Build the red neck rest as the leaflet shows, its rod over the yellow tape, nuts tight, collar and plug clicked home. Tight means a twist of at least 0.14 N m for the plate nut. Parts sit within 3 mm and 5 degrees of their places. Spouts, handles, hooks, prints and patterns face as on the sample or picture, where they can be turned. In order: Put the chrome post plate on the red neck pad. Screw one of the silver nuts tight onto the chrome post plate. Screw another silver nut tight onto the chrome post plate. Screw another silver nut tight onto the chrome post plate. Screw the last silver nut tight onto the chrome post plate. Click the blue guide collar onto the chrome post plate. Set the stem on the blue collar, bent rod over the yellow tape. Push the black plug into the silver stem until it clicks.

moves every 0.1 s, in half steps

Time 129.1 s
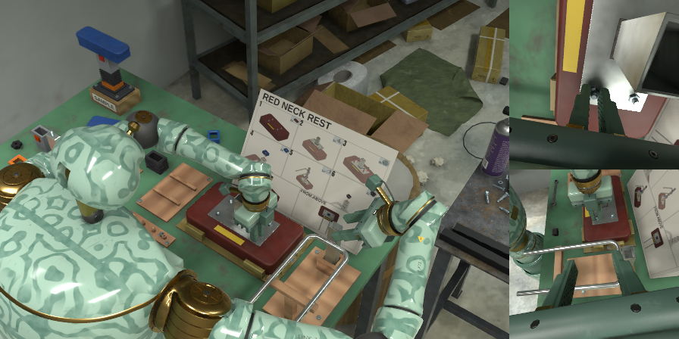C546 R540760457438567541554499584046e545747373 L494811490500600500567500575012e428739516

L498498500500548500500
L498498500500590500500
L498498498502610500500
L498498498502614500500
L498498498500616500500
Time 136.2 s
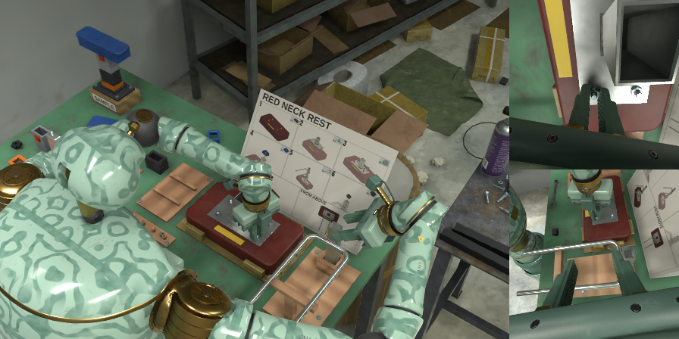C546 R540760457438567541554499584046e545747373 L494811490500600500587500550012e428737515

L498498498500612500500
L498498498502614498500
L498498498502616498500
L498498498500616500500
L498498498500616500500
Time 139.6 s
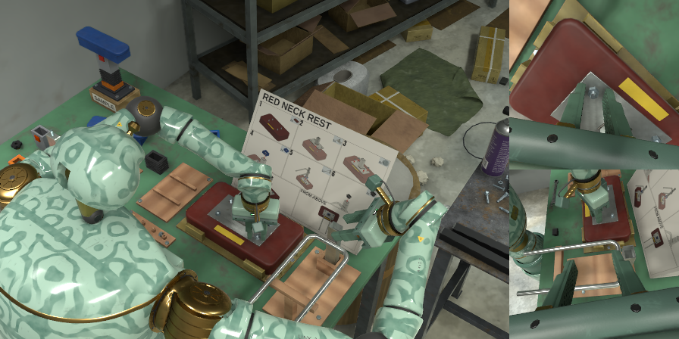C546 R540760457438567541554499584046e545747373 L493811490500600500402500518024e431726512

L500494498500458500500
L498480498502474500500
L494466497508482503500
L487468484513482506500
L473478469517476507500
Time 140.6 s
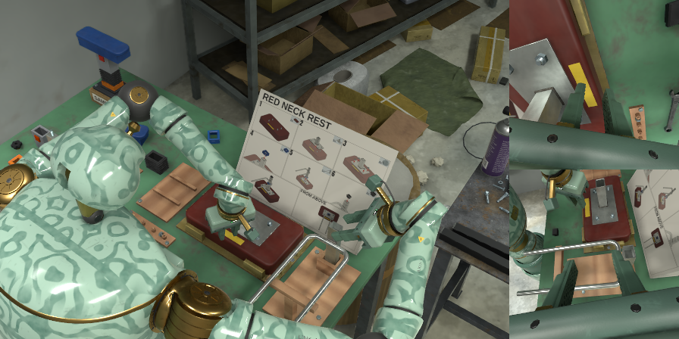C546 R540760457438567541554499584046e545747373 L472805488486597521408496460024e429713512

L388500540517478509500
L388500540515478509500
L386500540515478509500
L386502538517476509500
L393508535517476509504
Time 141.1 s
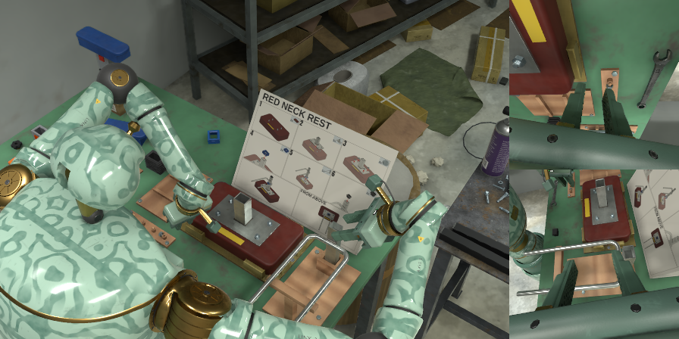C546 R540760457438567541554499584046e545747373 L443805498475592530419497442024e417707520

L418530527515478509500
L448554518513482508506
L476558508511486506500
L491544503508492503500
L498522500
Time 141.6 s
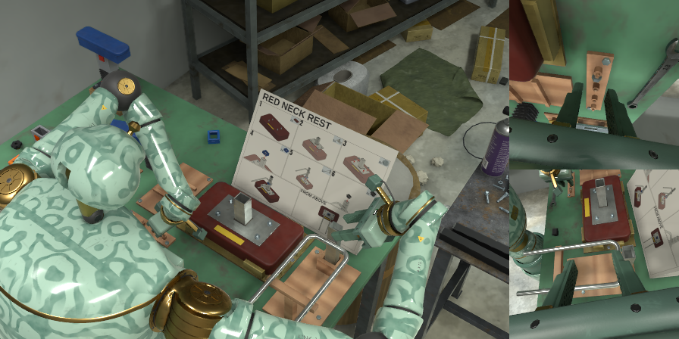C546 R540760457438567541554499584046e545747373 L431816502465587536428500430030e419715522

hold
hold
hold
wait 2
L496510501500494500491
L491522503500492500490
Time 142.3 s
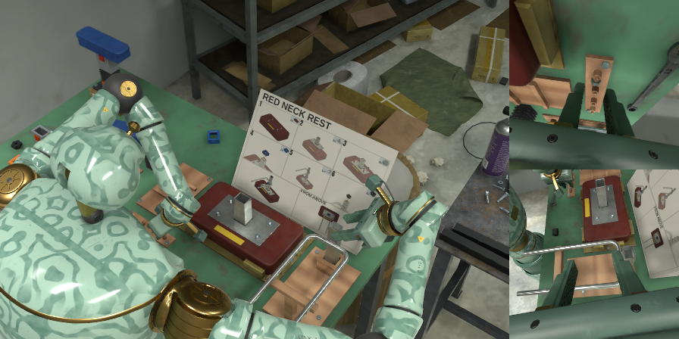C546 R540760457438567541554499584046e545747373 L431817502465587536428500430027e419717522

L491526505500494500500
L491522507500496500500
L491518507
L493514505
L495508503
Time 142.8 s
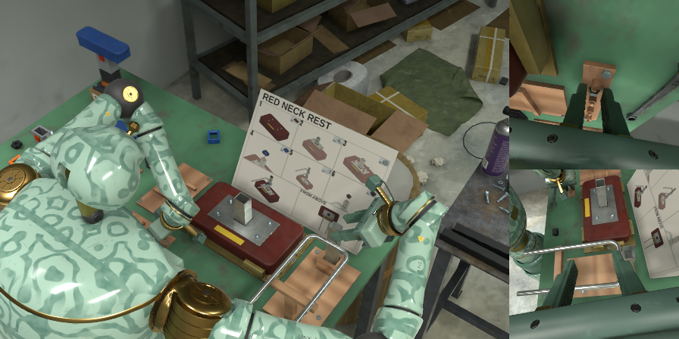C546 R540760457438567541554499584046e545747373 L428823504463586534432500427020e419721523

hold
hold
L500500500500500500480
hold
hold
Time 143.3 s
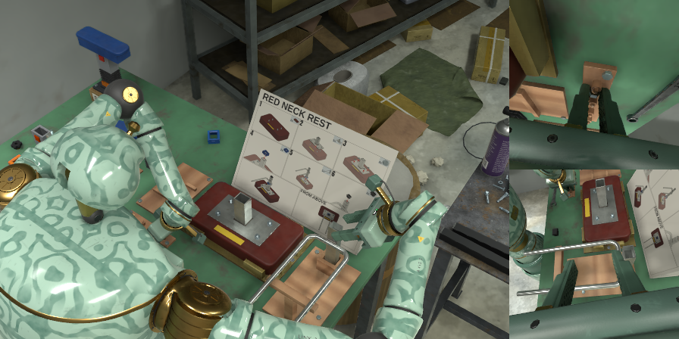C546 R540760457438567541554499584046e545747373 L428823504463586534432500427014e419721523

hold
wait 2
L498484498
L498468498
L500450498495502495500
L504438499488506490500
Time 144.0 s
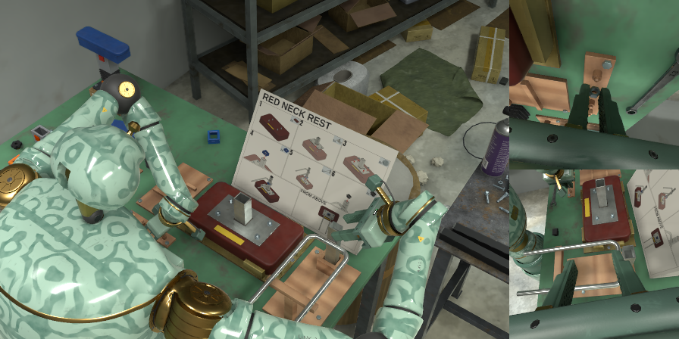C546 R540760457438567541554499584046e545747373 L428818504465587533431500427014e416717524

L510432502478508484500
L517438507473510481500
L528460515471512479500
L539484521471512479500
L545498524471512479500
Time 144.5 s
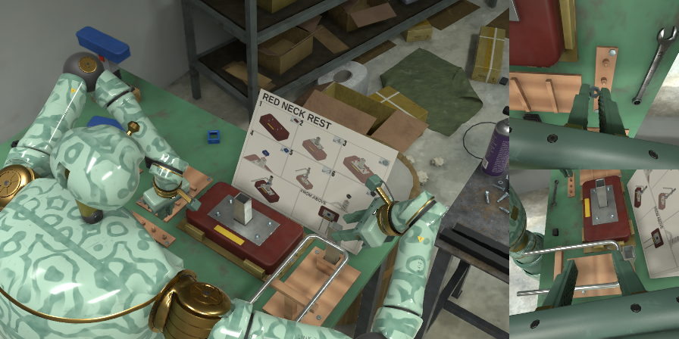C546 R540760457438567541554499584046e545747373 L433806506481597517425496434014e396708531

L544502526471512479500
L544500526471512477500
L543498523471512477500
L543498523469512477500
L545498524469512477500
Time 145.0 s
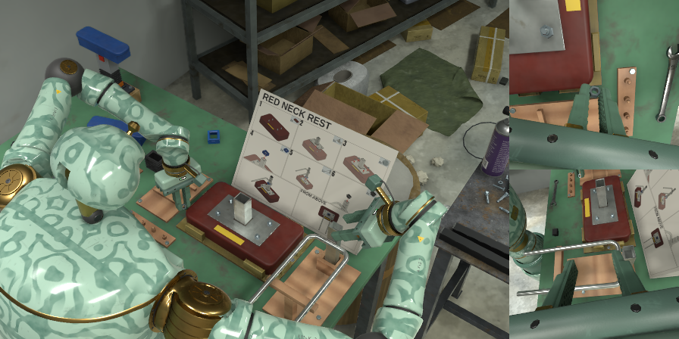C546 R540760457438567541554499584046e545747373 L446806513502599488417495444014e383716536

L542498525471512477500
L541498523471512477500
L539498521473510479500
L534502518477510482500
L520516512486506489500
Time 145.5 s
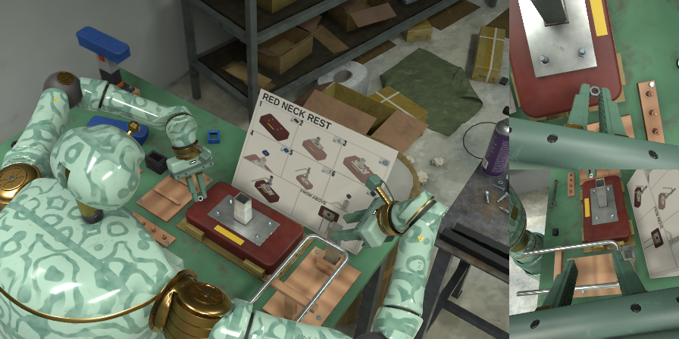C546 R540760457438567541554499584046e545747373 L456806519518591463412499453014e380727537

L509530506493504495500
L502528500
L500518498
L498508500
hold
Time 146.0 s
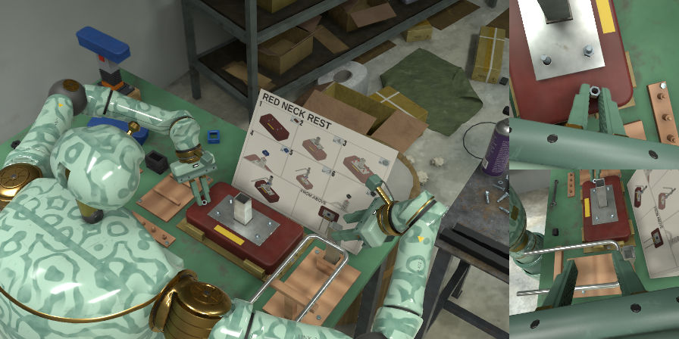C546 R540760457438567541554499584046e545747373 L458811519520589460411500455014e381732537

hold
hold
L500498498500500500510
L500498498500500500509
hold
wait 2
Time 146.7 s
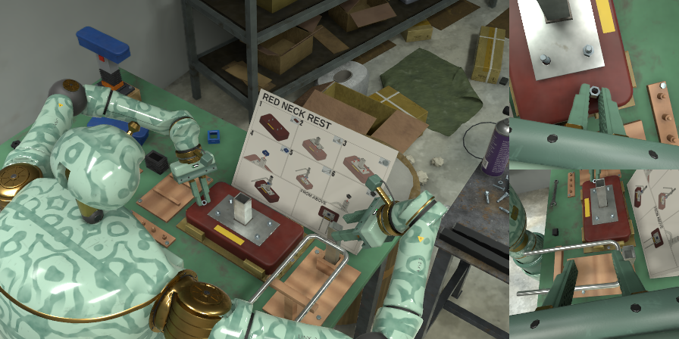C546 R540760457438567541554499584046e545747373 L458811519520589460411500455023e381732537

hold
L498494502502500500500
L495484505504500501500
L497480506511500506500
L500484502522500512500
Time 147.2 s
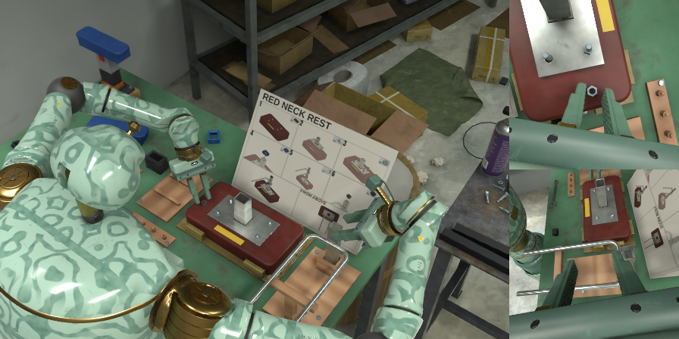C546 R540760457438567541554499584046e545747373 L457809520518591463411500455023e381729537

L503490496530500515503
L501492494534500516500
L501492494534500516500
L501492496532500515500
L501492496526500512500
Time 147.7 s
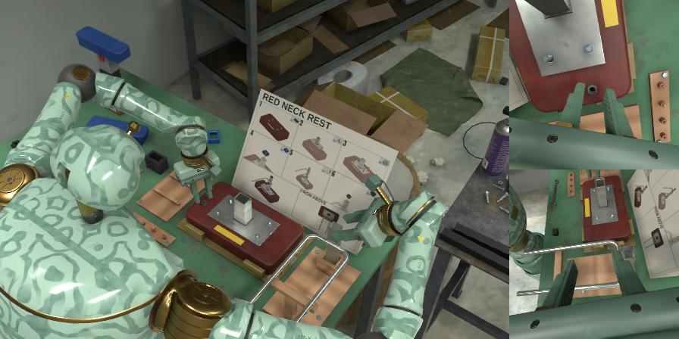C546 R540760457438567541554499584046e545747373 L458807519506599488411500455026e392718534

L501494496519500509500
L498496500511500506503
L498498500
hold
hold
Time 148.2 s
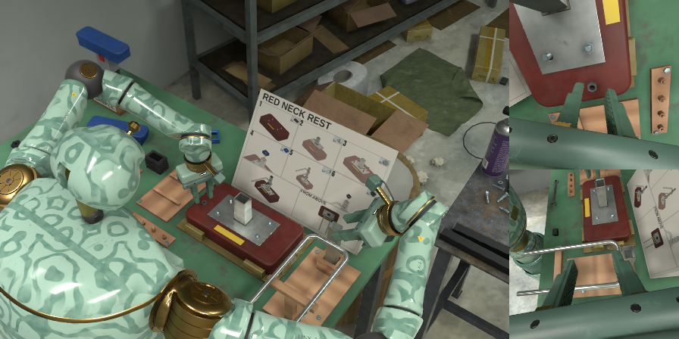C546 R540760457438567541554499584046e545747373 L458806519500600500411500455029e396715533

hold
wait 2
L500500500500494500497
L500502500500488500495
L500504502500480500500
L499506504500474500497
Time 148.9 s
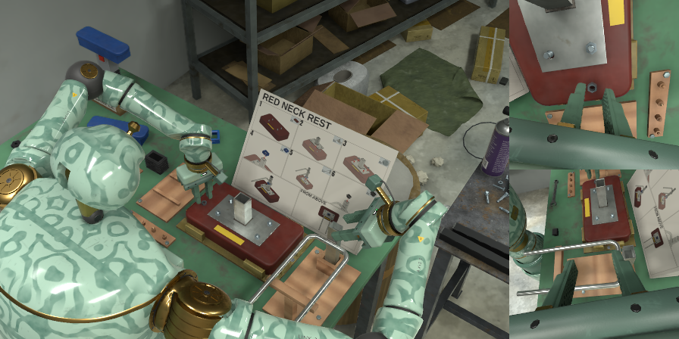C546 R540760457438567541554499584046e545747373 L458807519500600500415500448024e396715533

L499506504500470500500
L499508504500472500500
L500512502500480500500
L500516500500490500500
L498518500500496500500
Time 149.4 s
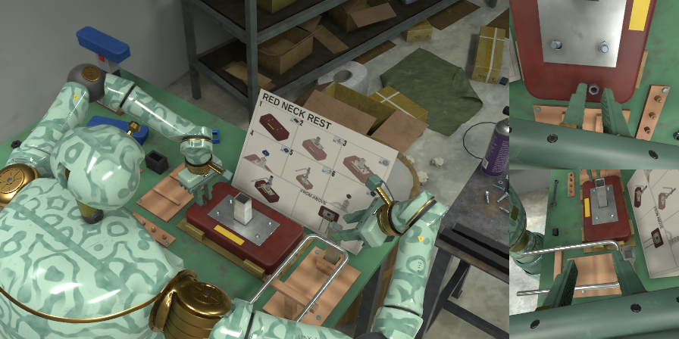C546 R540760457438567541554499584046e545747373 L458810520499600500427499432021e397718533

L498518500
hold
L500504500
hold
L498500498500500500480
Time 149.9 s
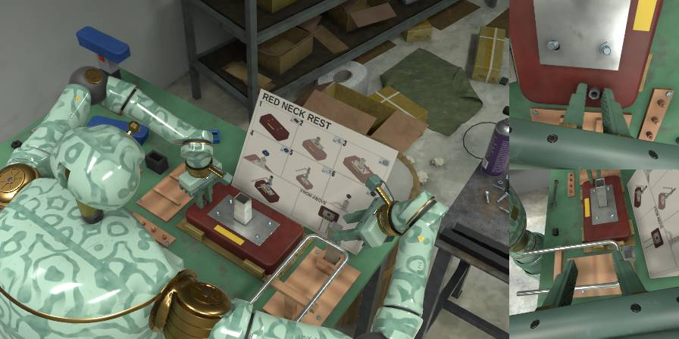C546 R540760457438567541554499584046e545747373 L458812520500600500427500431021e397719533

hold
hold
L500498500
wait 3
L498488500500498500500
L498476500500492500500
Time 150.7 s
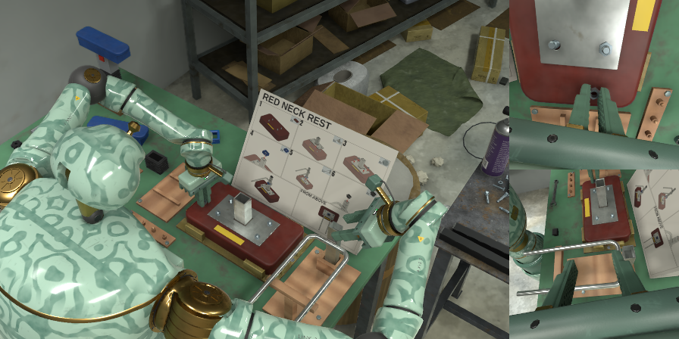C546 R540760457438567541554499584046e545747373 L458812520500600500428500431012e397719533

L502466500500484500500
L506464499500476500500
L520470499500468500500
L536476500500464500500
L553482501500464500500
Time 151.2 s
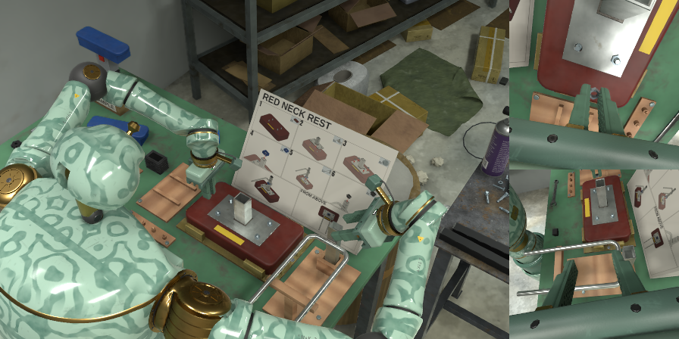C546 R540760457438567541554499584046e545747373 L463803520499600500448500414012e399716532

L560486502500466498500
L559488502500468498500
L551492500500470498500
L535500500500478500500
L518510501500480500500
